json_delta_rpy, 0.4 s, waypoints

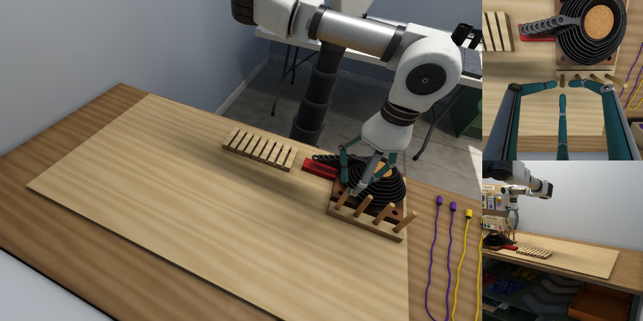R 626 -237 141, 0 0 -100, 91 41 0, 27, tips 0 -20 199, 18 10 199, -17 10 199. Base. Camera 916 -596 596, -66 18 -73, 20 98 6

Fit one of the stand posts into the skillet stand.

{"arm": {"position": {"x": -0.5, "y": 0.1, "z": -30.9}, "rotation": {"roll": -0.2, "pitch": 0.0, "yaw": 0.0}, "grip": 0.13, "thumb": {"thumb_x": 0.0, "thumb_y": 1.1, "thumb_z": 0.4}, "index": {"index_x": -2.2, "index_y": -1.5, "index_z": 0.6}, "middle": {"middle_x": 0.8, "middle_y": -0.2, "middle_z": 0.9}}, "base": {"forward": -0.1, "left": 0.0, "turn_left": 0.0}}
